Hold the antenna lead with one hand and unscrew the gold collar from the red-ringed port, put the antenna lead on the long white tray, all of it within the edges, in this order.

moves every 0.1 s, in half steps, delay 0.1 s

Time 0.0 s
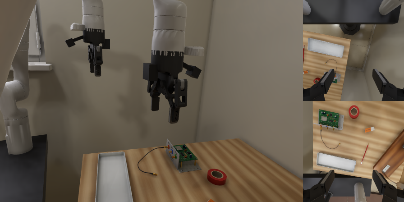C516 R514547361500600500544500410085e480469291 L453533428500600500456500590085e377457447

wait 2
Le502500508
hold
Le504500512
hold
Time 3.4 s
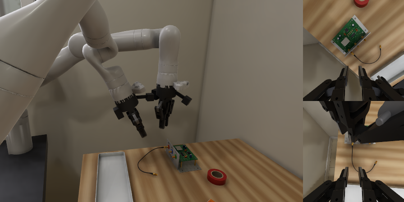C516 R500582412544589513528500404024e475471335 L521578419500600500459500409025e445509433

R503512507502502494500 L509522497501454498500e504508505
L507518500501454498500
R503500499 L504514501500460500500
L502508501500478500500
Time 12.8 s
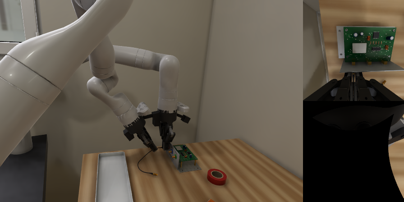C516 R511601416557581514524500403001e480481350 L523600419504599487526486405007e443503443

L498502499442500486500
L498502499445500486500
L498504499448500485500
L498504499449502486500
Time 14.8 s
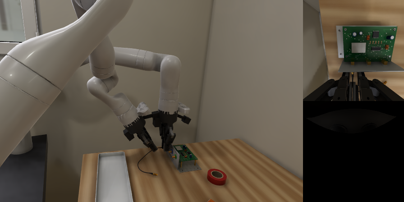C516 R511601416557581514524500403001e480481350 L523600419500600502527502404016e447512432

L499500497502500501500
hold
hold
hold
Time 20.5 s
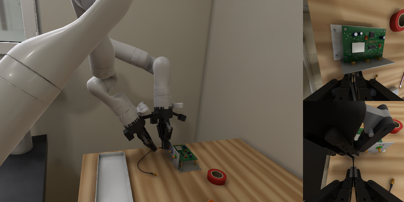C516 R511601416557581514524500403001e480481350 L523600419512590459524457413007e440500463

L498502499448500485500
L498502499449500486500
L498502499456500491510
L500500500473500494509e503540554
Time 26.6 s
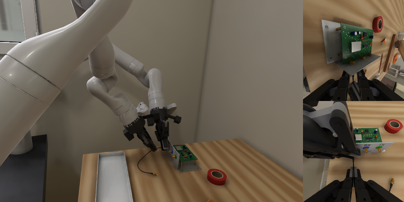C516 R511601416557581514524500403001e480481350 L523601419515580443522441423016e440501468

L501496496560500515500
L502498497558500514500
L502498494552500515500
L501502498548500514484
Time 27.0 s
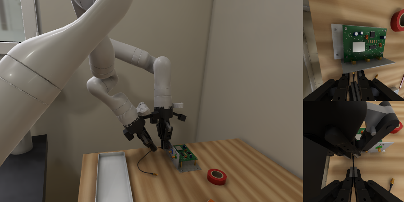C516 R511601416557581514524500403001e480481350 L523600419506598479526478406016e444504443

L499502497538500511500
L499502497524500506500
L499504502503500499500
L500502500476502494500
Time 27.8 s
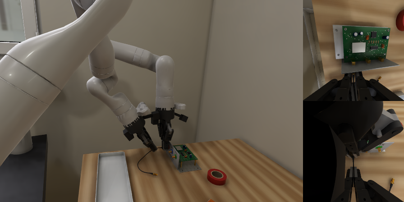C516 R511601416557581514524500403001e479481350 L523600419509595469525468409007e441500456

R500500500 L498502499447500487500
L498502499449500486500
L498502499449500486500
L498500499455500488510e500556595
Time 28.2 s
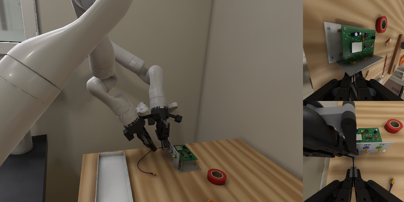C516 R511601416557581514524500403001e480481350 L523601419519573434519432430007e439505483

L498500499471500493509
L498500499497500501500
L499500497526502507500
L502498497546502513500
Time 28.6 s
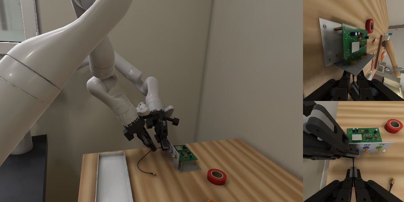C516 R511601416557581514524500403001e479481350 L522601419521563425517422440016e440507485

L502496497554500516500
L500498500555498514500
L500498500557500515500
L502498497558500516500
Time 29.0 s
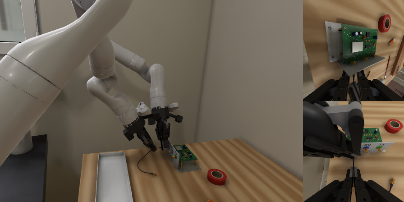C516 R511601416557581514524500403001e480481350 L522601419513588454524452416016e441499459

L504498498555500514500
L501500498552500512500
L500500500547500512484
L501502496535500508500
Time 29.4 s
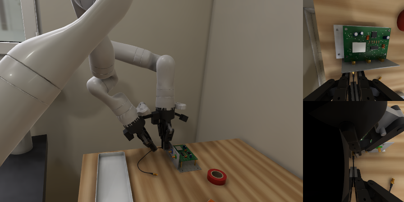C516 R511601416557581514524500403001e480481350 L523600419503599490527490404016e445507436

L501502498520500506500
L501502503509500504500
hold
hold
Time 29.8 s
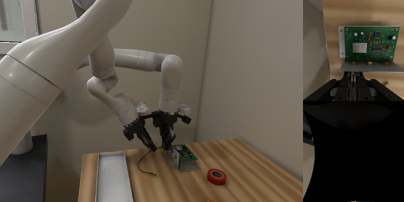C516 R511601416557581514524500403001e479481350 L523600418499600503527503404007e447513431

hold
hold
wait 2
L498502499
hold
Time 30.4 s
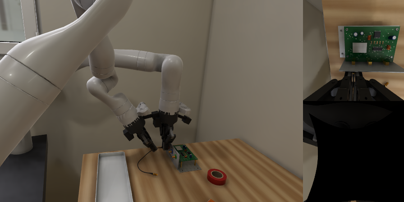C516 R511601416557581514524500403001e479481350 L523600418499600503527503404007e447513431

L498504499
L498504499500500500500
hold
L498504499498500499500
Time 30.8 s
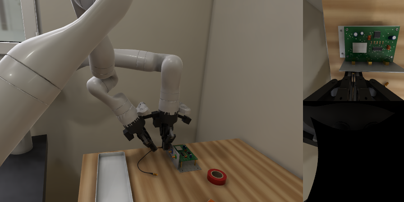C516 R511601416557581514524500403001e479481350 L523600418499600503527503404007e447513431

L498504499483500496500
L497504501467500493500
L497504501454500489500
L497506501449500486500
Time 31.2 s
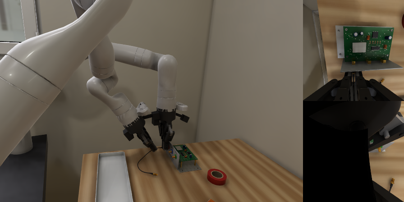C516 R511601416557581514524500403001e480481350 L523600419506598481526480406007e443502444

L498506499447500487500
L498506499448502488500
L497506498451502487500
L497506498451500487500
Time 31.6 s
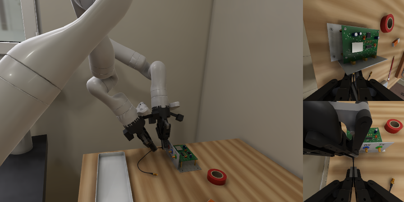C516 R511601416557581514524500403001e479481350 L523600419517581444521441422007e439500471

L498506496450500489500
L499504497459502490510
L499504497477502495509
L498504496503500502500
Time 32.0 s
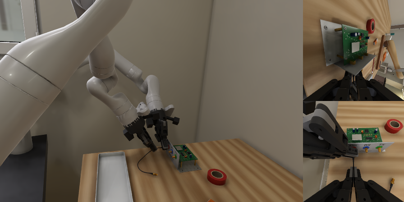C516 R511601416557581514524500403001e479481350 L523600420522559423516420443007e439511491

L499504494531500511500
L499504494548502514500
L503496499555502514500
L504492505556500513500
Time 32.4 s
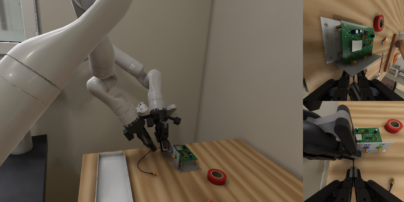C516 R511601416557581514524500403001e479481350 L522601419515581443522441422016e440501471

L503494499558500514500
L503496499560500515500
L504494501557500515500
L504496501553500513500
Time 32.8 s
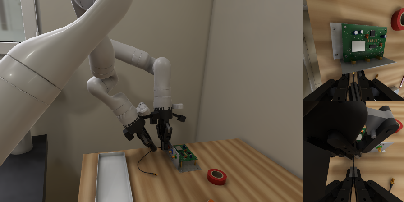C516 R511601416557581514524500403001e479481350 L522601418505598479526478406016e443502445

L503498502547500512484
L501496498532500506500
L502498501512498500500
L504498505486498496500
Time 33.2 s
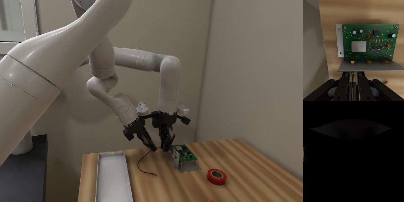C516 R511601416557581514524500403001e479481350 L523601418500600500527500404010e446511433

L501498503465500492500e480448561
L502498501452500486500
L501498503446500484500
L501498503445500486500
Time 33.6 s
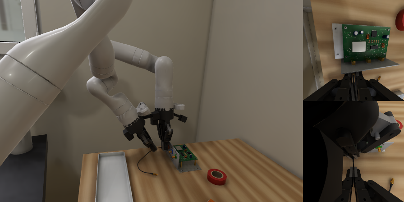C516 R511601416557581514524500403001e479481350 L522601418509594467525466409007e441500452

L501498503447500487500
L501498503449500486500
L501500503452500486500
L501500503454500487510
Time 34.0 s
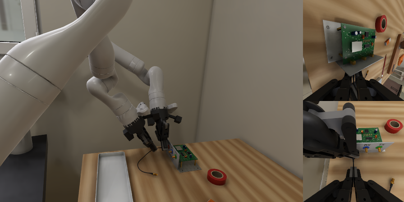C516 R511601416557581514524500403001e479481350 L522601419519572433519431431007e440504479

L501498503465500492509
hold
L501498503516500505500
L501498503540500512500
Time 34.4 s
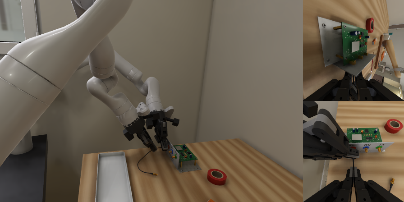C516 R511601416557581514524500403001e479481350 L522601419520564426517423439011e440508486

L500498500551500514500
L499500497553500513500
L502498497555500514500
L501498498558500516500
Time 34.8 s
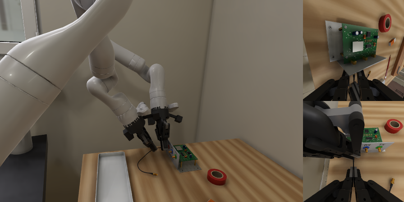C516 R511601416557581514524500403001e479481350 L523601419513588454524453415016e440499461

L501498498558500516500
L501498496555502514500
L501502498551500514484
L501502496541500510500
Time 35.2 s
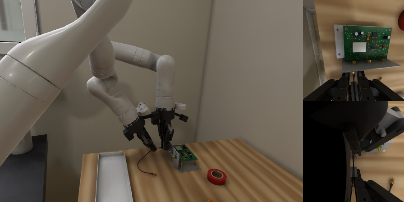C516 R511601416557581514524500403001e479481350 L523600419502600491527491404016e444507437

L499502497524500506500
L500502500500500500500
L501504503474500493500
L499502502457500489500
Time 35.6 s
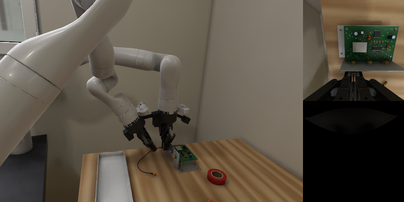C516 R511601416557581514524500403001e479481350 L523600419503600493527492404007e444507436

L499504502449500486500
L500504500445502486500
L500504500445502486500
L498504499448500488500
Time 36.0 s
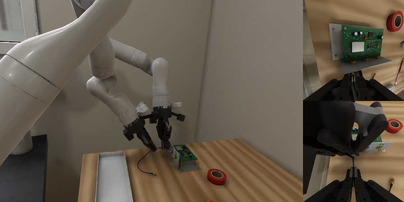C516 R511601416557581514524500403001e479481350 L523600419513587453523452416007e440499462

L498504499451500487500
L498504499449500486500
R500500500 L498504499455500488510
L500502500473500494509
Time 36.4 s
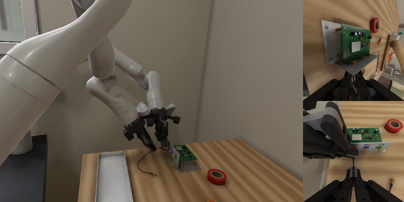C516 R511601416557581514524500403001e479481350 L523601419522563425516422439007e439508487

L499502497497500501500
L499502497526500507500
L499502497546500513500
L499502497552500515500
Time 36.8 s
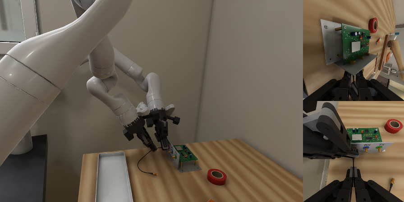C516 R511600416557581514524500403001e479481350 L522601419518573434520432429016e440503478

L503496499552500515500
L502494497555500514500
L502498497558500516500
L501498496557500515500
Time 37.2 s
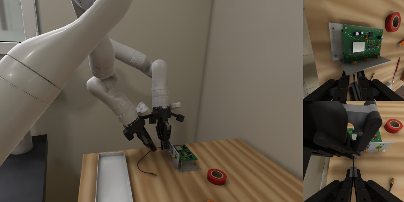C516 R511601416557581514524500403001e479481350 L523600419507596473526472408016e441500452

L499500497553500513500
L499500497547500512484
L501502496534500510500
L498502499520500506500
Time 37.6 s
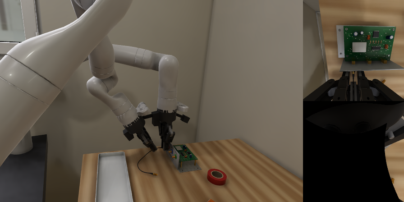C516 R511601416557581514524500403001e479481350 L523600418500600499527499404016e446510433

L499502502
hold
hold
hold
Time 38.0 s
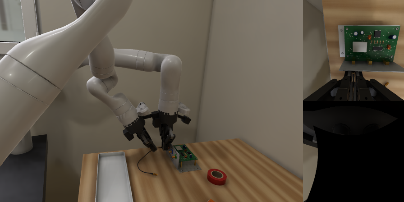C516 R511601416557581514524500403001e479481350 L523600418500600503527503404007e446512431

hold
hold
L500502500482500495500
L500504500463500490500
L499504502451500487500
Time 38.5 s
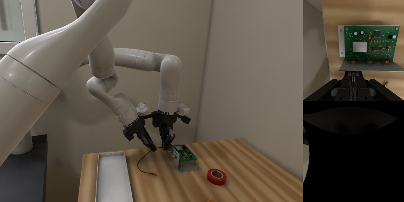C516 R511600416557581514524500403001e479481350 L523600418503600493527493404007e444505439

L500504500447502487500
L500504500445502486500
L498504499447500487500
L498504499451500487500e496518609
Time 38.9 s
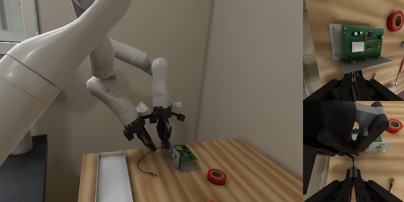C516 R511601416557581514524500403001e479481350 L523600419513588454523452415007e440499465

L498506499451500487500e500538607
L499504497451500487510
L498504499463500490509
L501502498481500497500
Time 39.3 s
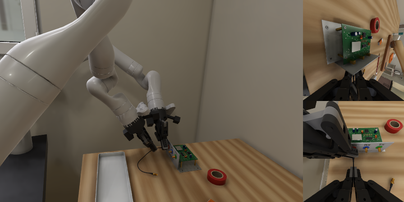C516 R511601416557581514524500403001e479481350 L522600419522563426517423439007e439508488

L499502497508502503500
L499502497537502510500
L501494496551500514500
L503496499554498516500
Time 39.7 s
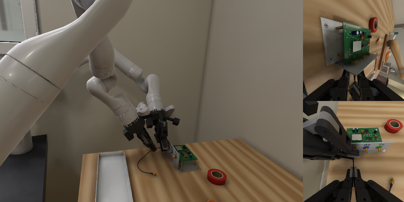C516 R511600416557581514524500403001e479481350 L522601419518572433519431430016e440502475

L502498501555500514500
L501494498558500514500
L503496499560500515500
L503498499555500514500
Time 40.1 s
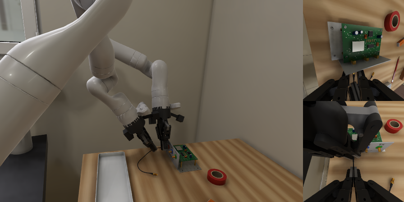C516 R511601416557581514524500403001e479481350 L522601419509594467525466410016e442500449

L501500498552500515500
L501498498543500511484
L499500497527500506500
L501500503506500502500
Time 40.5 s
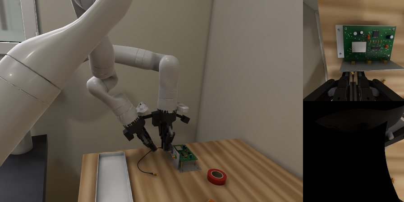C516 R511601416557581514524500403001e479481350 L523600418500600499527499404016e446510432

L501502503480500494500
L501502503462500489500
L499498502448500485500
L499498502443500485500
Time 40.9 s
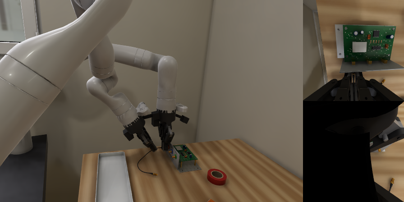C516 R511601415557581514524500403001e479481350 L523601418505598482526481405007e442501446

L499498502443500485500
L499498502447500487500
L499500502451500487500
L499500502451500487500
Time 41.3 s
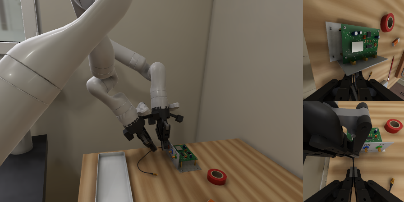C516 R511601416557581514524500403001e479481350 L523601419516580443521441422007e440502473

L499500502453500488510
L499498502468500491509
L499498502491500496500
L499500502520500506500
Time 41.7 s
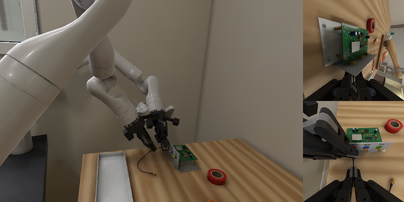C516 R511601416557581514524500403001e479481350 L522601419522559423516420443009e440510489

L500498500543500514500
L500494493552500515500
L501498498555500514500
L503500499557500515500
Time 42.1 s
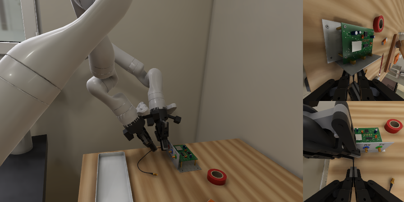C516 R511600416557581514524500403001e479481350 L522601419516581444522441422016e440500466

L502496497558500516500
L502496497557500515500
L501500498553500513500
L501502498549500513484
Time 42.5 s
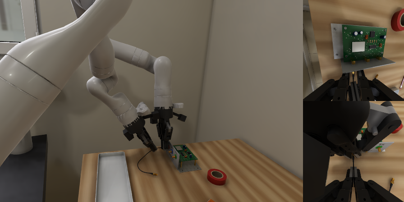C516 R511601416557581514524500403001e479481350 L523600419505598480526479406016e443504441

L499502497537500510500
L499502497520500506500
L501502503496500499500
L500502500471500493500
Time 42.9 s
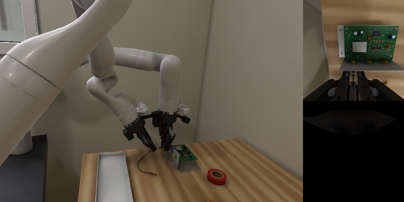C516 R511601416557581514524500403001e479481350 L523600418500600501527501404009e446510433

R499500502 L497502501455500488500
L497502501446500484500
L497502501443500485500
R500500500 L497502501447502487500
